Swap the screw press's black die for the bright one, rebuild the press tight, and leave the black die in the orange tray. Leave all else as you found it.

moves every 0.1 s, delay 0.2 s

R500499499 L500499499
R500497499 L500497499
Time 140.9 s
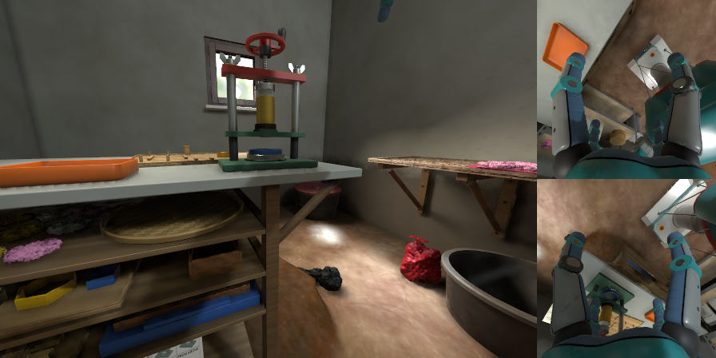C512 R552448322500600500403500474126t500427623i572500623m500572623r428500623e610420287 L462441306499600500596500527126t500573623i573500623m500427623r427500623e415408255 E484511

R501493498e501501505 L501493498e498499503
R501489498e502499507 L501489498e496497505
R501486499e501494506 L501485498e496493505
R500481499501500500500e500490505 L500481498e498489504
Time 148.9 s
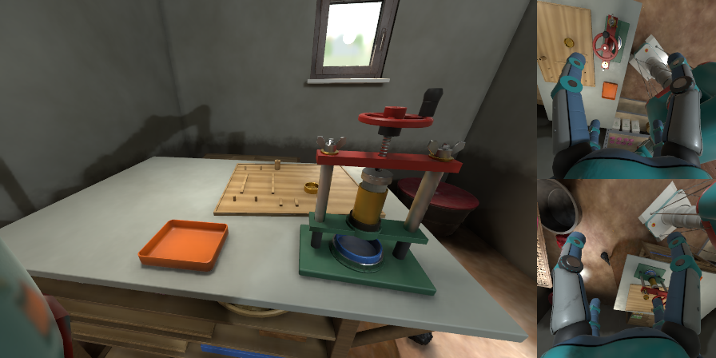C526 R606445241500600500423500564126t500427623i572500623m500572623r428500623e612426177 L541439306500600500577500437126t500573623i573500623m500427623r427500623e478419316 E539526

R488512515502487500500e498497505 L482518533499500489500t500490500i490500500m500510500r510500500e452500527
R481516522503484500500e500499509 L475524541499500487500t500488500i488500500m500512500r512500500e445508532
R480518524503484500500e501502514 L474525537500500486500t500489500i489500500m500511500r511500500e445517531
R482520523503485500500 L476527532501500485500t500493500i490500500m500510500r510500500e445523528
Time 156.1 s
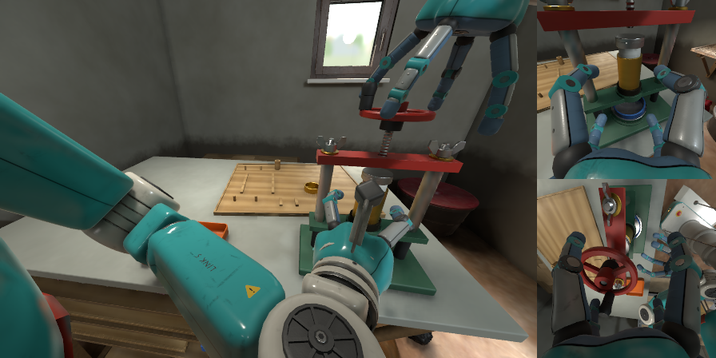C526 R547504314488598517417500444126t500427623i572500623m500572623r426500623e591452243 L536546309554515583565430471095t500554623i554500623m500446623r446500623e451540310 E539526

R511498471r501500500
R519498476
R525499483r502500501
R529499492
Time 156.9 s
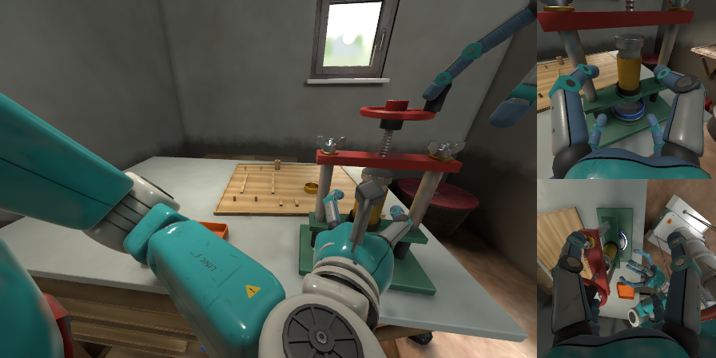C526 R564504302488598517418500443126t500427623i572500623m500572623r427500623e605452229 L536546309554515583565430471095t500554623i554500623m500446623r446500623e450540310 E539526

R507498527
R502498517
R500498505r499500500
hold
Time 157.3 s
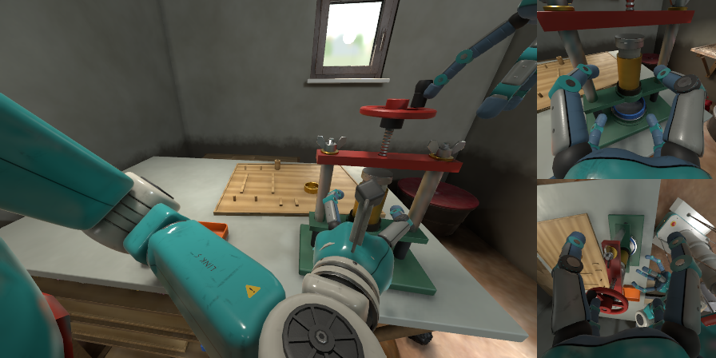C526 R569504311488598517418499443126t500427623i572500623m500572623r428500623e602452234 L536545309554515583565430471095t500554623i554500623m500446623r446500623e451540310 E539526

hold
R499499500
hold
hold
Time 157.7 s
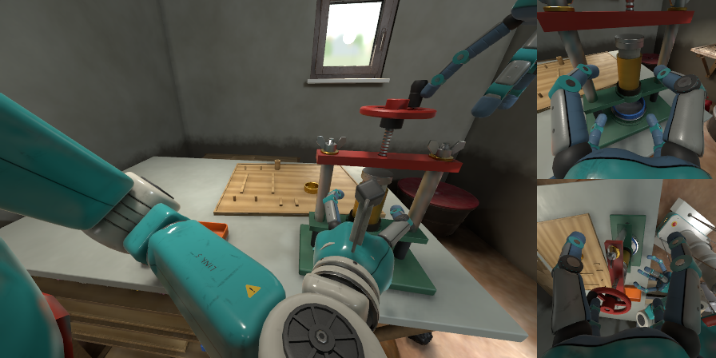C526 R569504312488598517418500443126t500427623i572500623m500572623r428500624e601453235 L536545309554515583565430471095t500554623i554500623m500446623r446500623e451540310 E539526

Rr499500499 L499500500
hold
hold
hold
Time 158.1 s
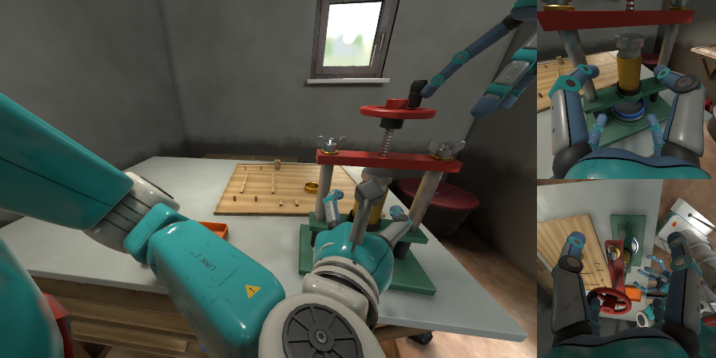C526 R569504312488598517418500443126t500427623i572500623m500572623r428500623e601453235 L536546309554515583565430471095t500554623i554500623m500446623r446500623e450540310 E539526

L508499510501500499500
L517499520t500498500
L520499525501500499500t500493500i492500500m500508500r508500500
L518500523t500498500i498500500m500502500r502500500
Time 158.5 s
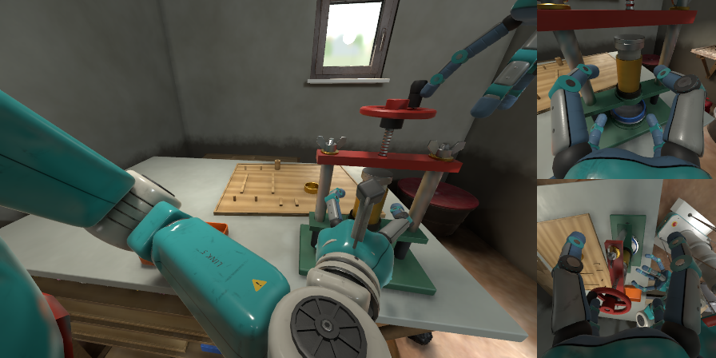C526 R569504312488598517418500443126t500427623i572500623m500572623r427500623e601453235 L540546314554514583564430470094t500554623i554500623m500446623r446500623e452538312 E539526

L513500518t500493500i490500500m500510500r510500500
L509499513t500501500i500500499m500500499r500500499
L506500510t500498500i493500500m500507500r507500500
L503500506t500501500i501500500m500499500r499500500
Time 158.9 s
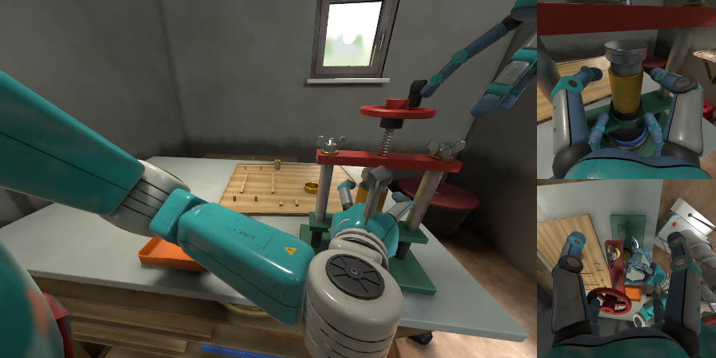C526 R569504312488598517418500443126t500427623i572500623m500572623r427500623e601453235 L546546322554513583564429470081t500548623i547500623m500453623r453500623e455536314 E539526

L501500503
L501500501
hold
hold
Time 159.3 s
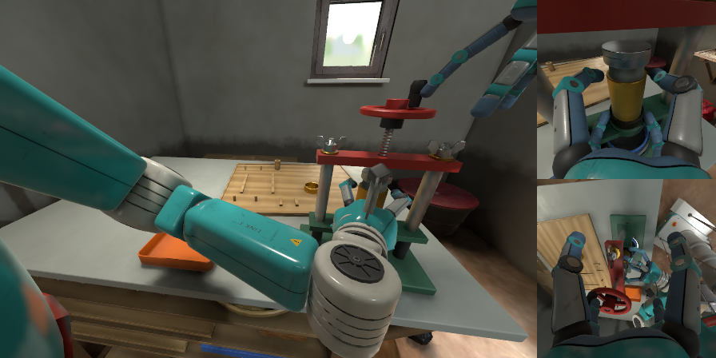C526 R569504312488598517417500443126t500427623i572500623m500572623r427500623e601453235 L547547324554513583564429470083t500549623i547500623m500453623r453500623e455535315 E539526

Lt500496500i496500500m500504500r504500500
Lt500488500i488500500m500512500r512500500
Lt500488500i488500500m500512500r512500500
Lt500498500i495500500m500506500r505500500
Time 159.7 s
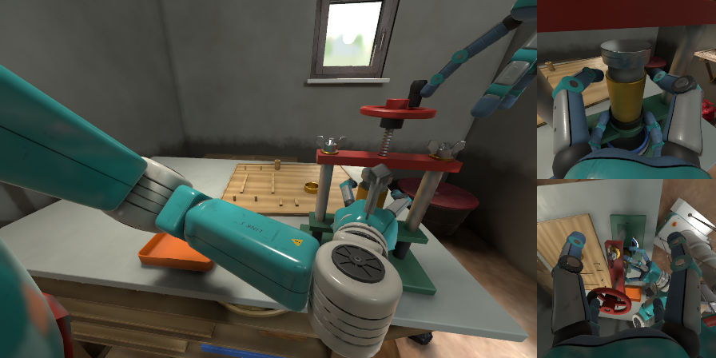C526 R569504312488598517417500443126t500427623i572500623m500572623r427500623e601453235 L547547324554513583564429470079t500547623i546500623m500454623r454500623e455535315 E539526

Lt500486496i476500493m500527493r527500493
Lt500470488i456500479m500548478r547500478
Lt500461479i448500465m500556463r556500463
L500496499t500462481i450500467m500556464
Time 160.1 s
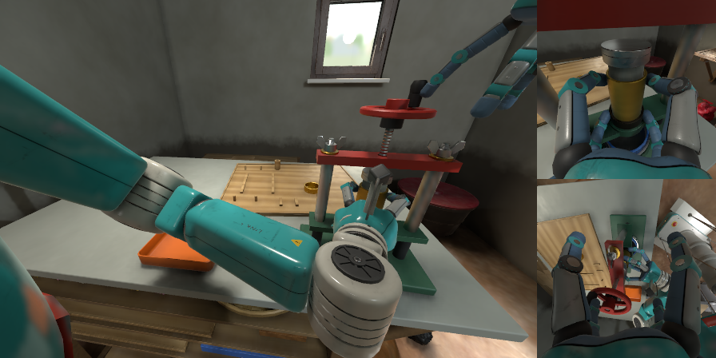C526 R569504312488598517418500443126t500427623i572500623m500572623r427500623e601453235 L547547324554513583564429470067t500538623i537500622m500458623r458500623e455535315 E539526

L499494499t500464482i452500469
L499491500m500555464r555500464
L500490500i451500468
Rr500500501 L500492499
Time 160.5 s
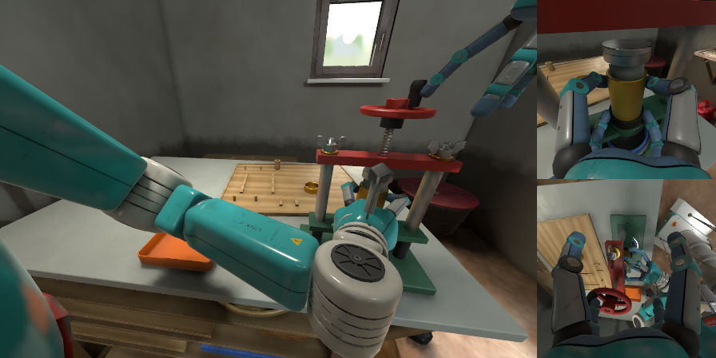C526 R569504312488598517418500443126t500427623i572500623m500572623r427500623e600453235 L547546324554514583564430470065t500537622i536500622m500458623r458500623e455535315 E539526

L499494499
hold
hold
Rr500500499
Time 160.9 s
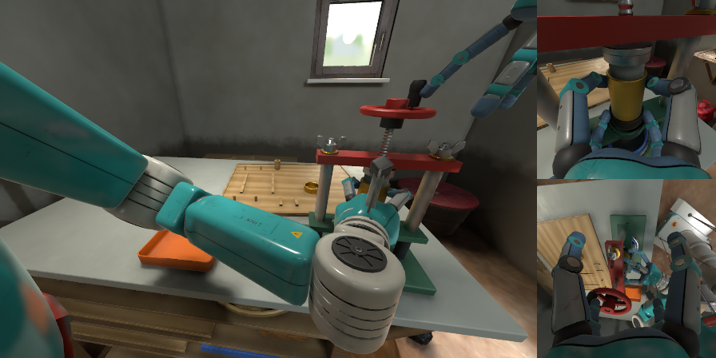C526 R569504312488598517418500443126t500427623i572500623m500572623r428500624e600453235 L547544324554514583564429470065t500537622i536500622m500458623r458500623e455535315 E539526

Rr500500499
L500497498
Li451499468m499555464r555499464
Li451499469m499555464r555499464
L499497499i451499469m498555464r555499464
Li451499469m498555464r555499464
Lt500465483i451499469m498555464r555499464
Li451499469m498555464r555499464
R499495495 L497497496501500499500i451499469m498555464r555499464
R500490489 L493498490502500498500i451499469m498555464r555499464
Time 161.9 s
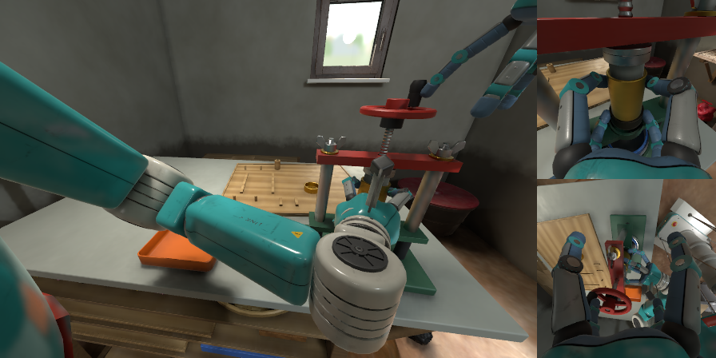C526 R569504312488598517417500444126t500427623i572500623m500572623r427500623e600453235 L547544324554514583564429470065t500537622i536500622m500458623r458500623e455535315 E539526

R500483489 L489498483i451498469m498555464r555499464
R500476496 L487498479501500499500i451498469m498555464r555498464
R496477510 L484497478501501499500i451498469m498555464r555498463
R492485525 L482497479500504499500i451498469m498555464r555498464
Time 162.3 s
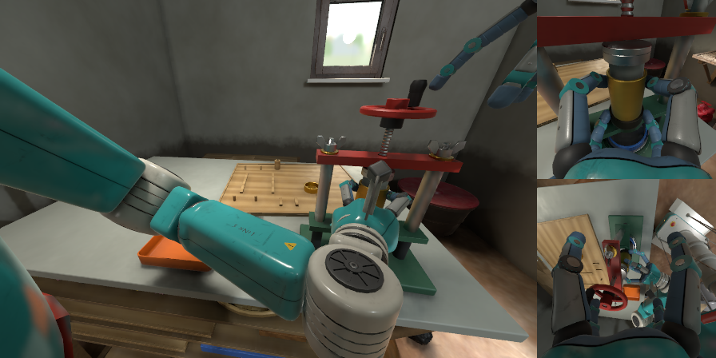C526 R569499309488598517417500444126t500427623i572500623m500572623r427500623e602449233 L544544319554511583563429469065t500537622i536500622m500458623r458500623e453537313 E539526

R487495529 L481496484500509500500i451498469m497555464r555498464
R483501523 L480496491500514501500i451498469m497555464r555498464
R484504513 L478495497500517500500i452498469m497555463r555498463
R488504506e490498506 L475495499500518500500i452498469m497555463r555498464
